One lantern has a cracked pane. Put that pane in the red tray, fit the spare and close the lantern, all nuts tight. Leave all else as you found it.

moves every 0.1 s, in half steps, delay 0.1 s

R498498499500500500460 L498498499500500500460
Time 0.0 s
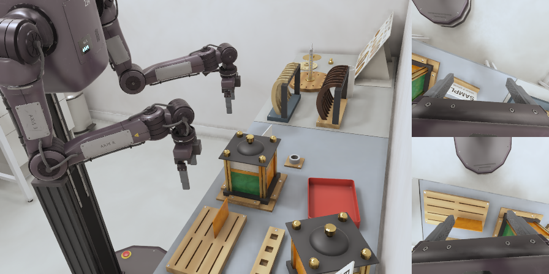C531 R466676481500600500515500599110e382627448 L503675590500600500515500599110e416626565

R494486500493512491460 L496486483507518492460
R488464504481534478460 L493468461521544478460
R480454501478538473500 L488456440526562476460
R477452498483526472460 L486450430528568483460
R484454498488514474460 L484452428528570487460
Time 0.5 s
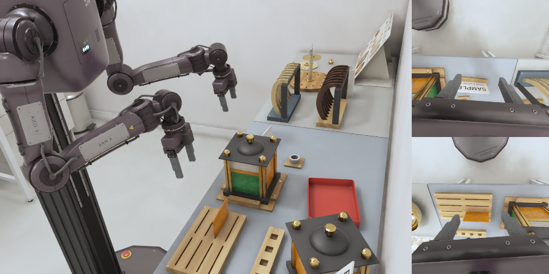C531 R463668481515598485536508593079e387625432 L502668580516598513547481586071e405627569

R492460499490504475464 L482456427529572492473
R494466500491494473500 L482464427531572497500
R494472498493486474500 L481474426535572498500
R495480496495480474500 L479482426536572496500
R497488497495476473500 L478490428538574495500
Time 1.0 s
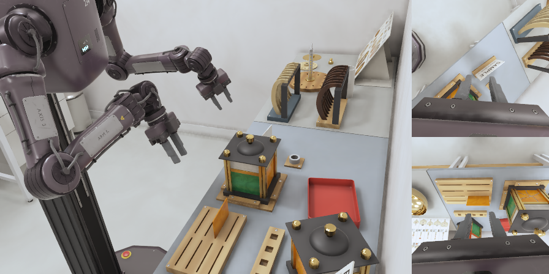C531 R461659481538590478537507593036e402614411 L498659561533591524585460534036e401622590

R500492496498472476500 L481494431536574494500
R501496496499466480500 L483498436534572494500
R500500500499464485500 L486498441533568493500
R500502500502466490500 L490498452528564493500
R499502504504466495500 L493498457526560495500
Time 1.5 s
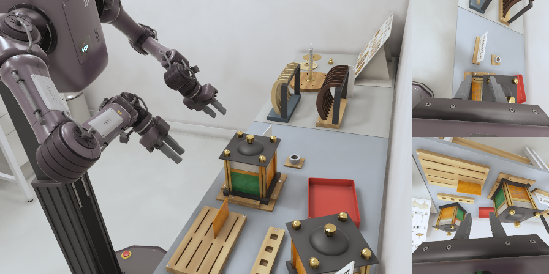C531 R462657480562578493507503600036e422592398 L492658541557579522577458452036e424606609

R498502499504466501500e548412492 L492496459523560496500
R500504496502466505500e530420488 L495496457522564498500
R501504492502464507500 L495498457522566500500e574422498
R503502493500462513500 L495500457525574503500e559420501
R501498496499458519500e476460472 L494502459528588506500e545418500
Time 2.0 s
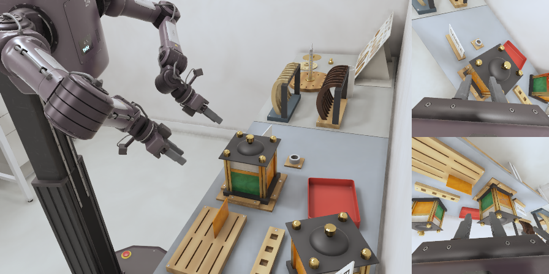C531 R463658479558580516473500596036e435568395 L490658529566575500531473409036e448586611

R500494496498462523500 L497500458529598509500
R502490494495468526500 L498500454530602511500
R502488494492476527500 L502498460529600513500
R504484495490482526500 L506492468530598516500
R504480495486488525500 L507486471531594514500e543454459
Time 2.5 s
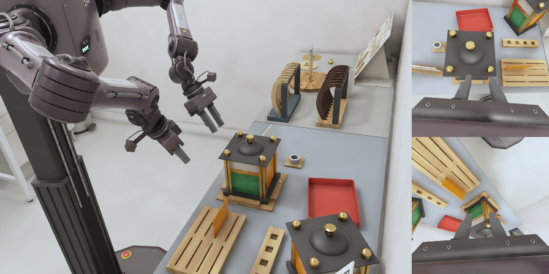C531 R464656478531591526446494584036e433558392 L491658517542586469443499418036e457568610

R503478497485492522500e542464537 L508482473530592511500e548454445
R504476500487496518500e537468537 L511478476531590509500e548456435
R504472500487500517500e533472536 L512474479528586506500e545456427
R504472500487504517500 L513470482527584502500e540458421
R506470502488506515500 L515468484524584498500e531458422
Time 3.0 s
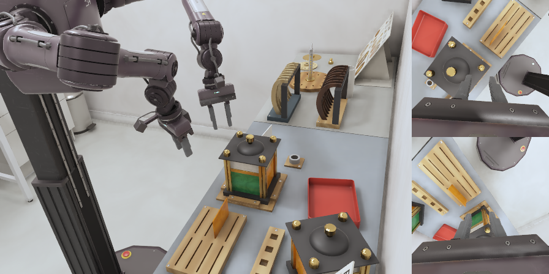C531 R466650477513598516443494582036e442549401 L494653511510596473401505484036e469555595

R507472505489506511500 L517466483520582497500
R508472507490508509500 L518466485518580496500
R507472505490510509500 L519466488517576496500
R509472505491510507500 L519464488515574495500e506452427
R508472507492510505500 L519464488514572492500e500448432
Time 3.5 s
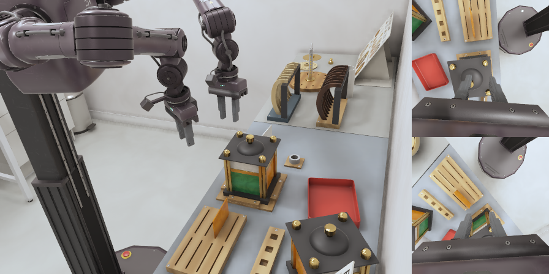C531 R469642478503600505451497587036e448543409 L501643507497600492424503565036e475543576

R506474507492510504500 L519466490512566492500
R502484505495508502500 L511478493508544496500
R500494504 L503490499503518499500
R499498502
hold
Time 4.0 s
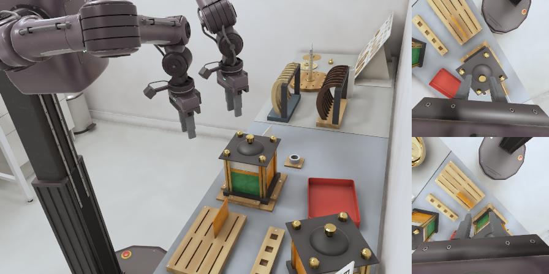C531 R470637479500600500457500590036e451541414 L504637505500600500457500590036e475533565

L497500501
hold
hold
R494498500 L494498500
hold
hold
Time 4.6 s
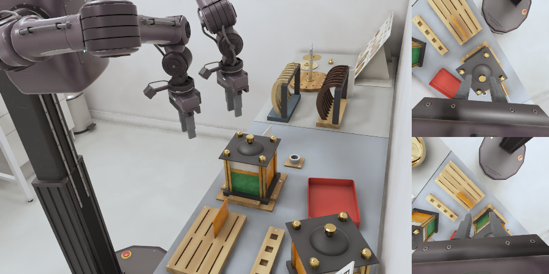C531 R470637479500600500457500590036e451541414 L504637505500600500457500590036e475533565

hold
B501504497
B505513492
B510524484
B514535477
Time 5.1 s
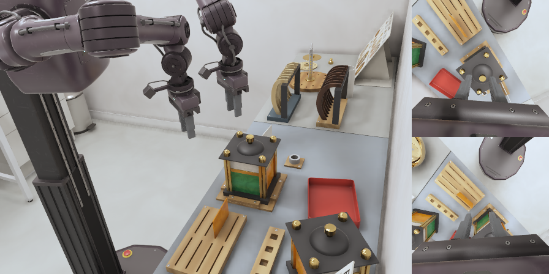C531 R470637479500600500457500590036e451540416 L504637504500600500457500590036e477533566

R505500510 B517544471
B520550468
B522554465
B522555463
B522554464
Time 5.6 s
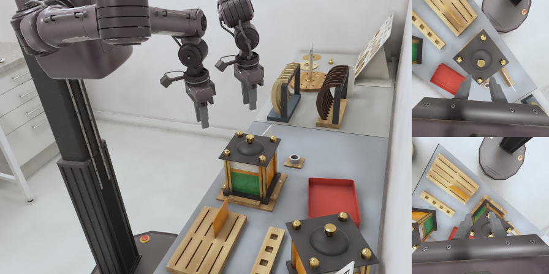C531 R480637492500600500467500594036e454541431 L517637513500600500467500594036e497534577

B520550467
B518544470
B514537475
B510527482
B506516490
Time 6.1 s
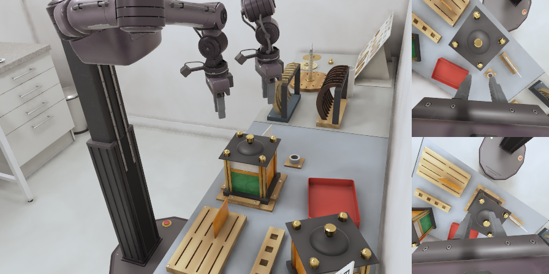C531 R494637505500600500480500598036e459540446 L533637521499600500480500598036e519533586

hold
hold
hold
hold
hold
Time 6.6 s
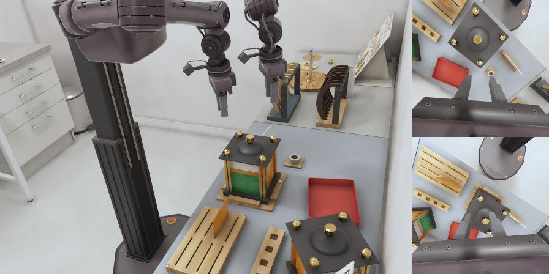C531 R495637505500600500482500598036e459540448 L534637521500600500482500598036e522533587

hold
hold
hold
hold
hold
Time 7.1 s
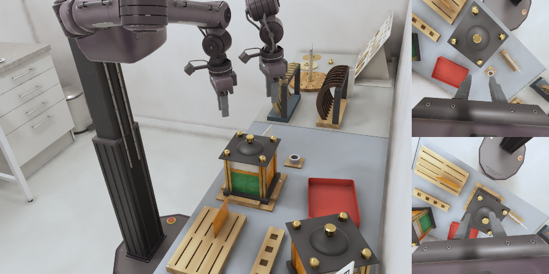C531 R496637506500600500482500598036e460541448 L535637522500600500482500598036e523533587

R497500501 L497500501
R499510502e502512501 L499510502e500514496
R499524502e502528501 L499524502e500530496
R497538501e502540501 L497538501e500542496
R497548501e502546501 L497548501e500548494
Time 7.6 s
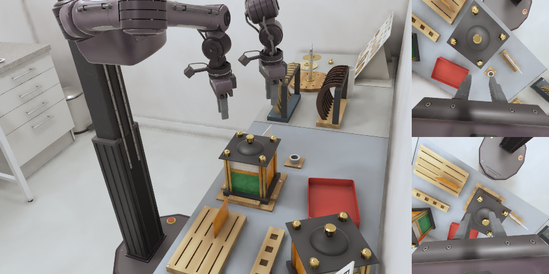C531 R496640506500600500482500598036e460543448 L535640521500600500482500598036e523536587

R497550501e504548501 L497550501e500548494
R497542501e502542501 L497542501e500544496
R497538501e502542501 L499538502e500542496
R497532501e500538500 L499532504e500538496
R499532502e502536501 L497532503e500538496
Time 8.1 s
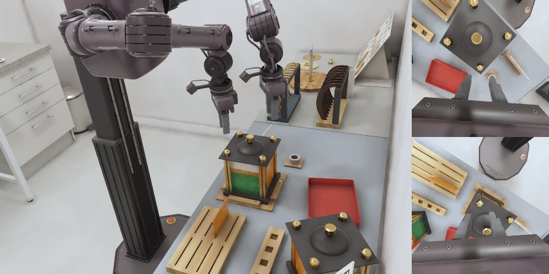C531 R495653506500600500482500598036e460556448 L535653521500600500482500598036e523549587

R497532501e502534501 L497532501e500538496
R497532501e502534501 L497532501e500536496
R497530501e502534501 L497530501e500534496
R497522501e500528500 L497522501e499530497
Re497516501 Le498520499
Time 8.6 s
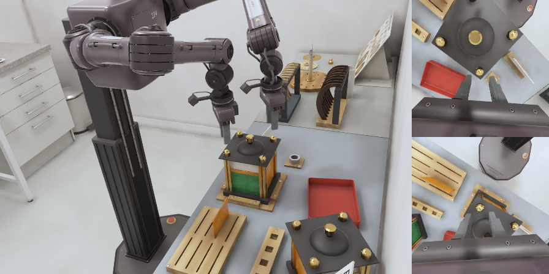C531 R495663506500600500482500598036e460565448 L535663521500600500482500598036e523558587

hold
hold
L497500501
hold
R500508500500502500500 L499506502500502500500
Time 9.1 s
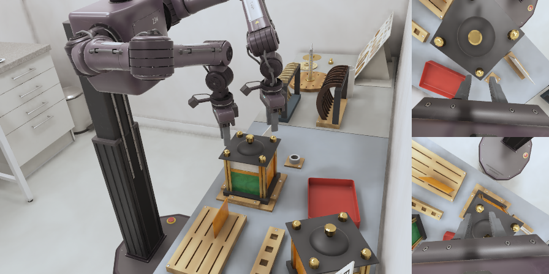C531 R495663506500600500482500598036e460567448 L535664521500600500482500598036e523560587

R498530499500514500500 L500530500500512500500
R496552500500522500500 L501552498500520500500
R497556501500516500500 L501554498500516500500
R500546500500508500500 L498544499500508500500
R497524501 L497524501
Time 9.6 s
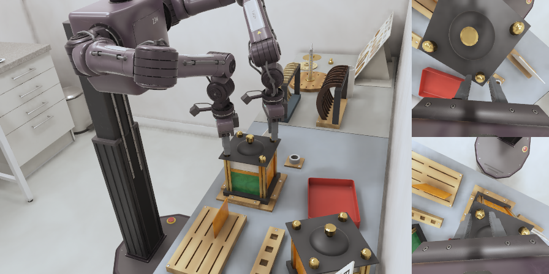C531 R495673506500600500493500600036e461573448 L535673521499600500492500600036e523565584

hold
L497498503
R497498501500500500464 L497498503501500498464
hold
hold
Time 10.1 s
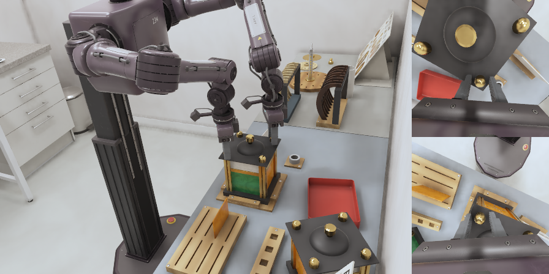C531 R495676506500600500495500600036e462575449 L535676521500600500493500600036e523567583

hold
hold
hold
hold
hold
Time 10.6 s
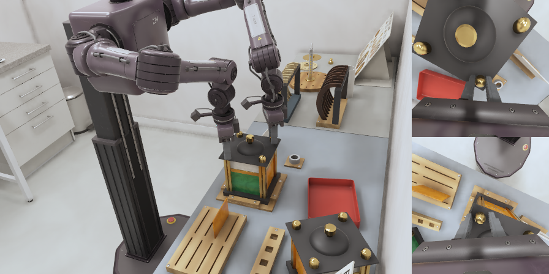C531 R495676505499600500495500600027e462575449 L535676521500600501493499600021e523567583

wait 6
R499498502 L499498502
hold
hold
R499498502500450500500e507484509 L499498502498450499500
R499498502500400500500 L499498502498400499500
R499498502501384498500 L499498502497386501500
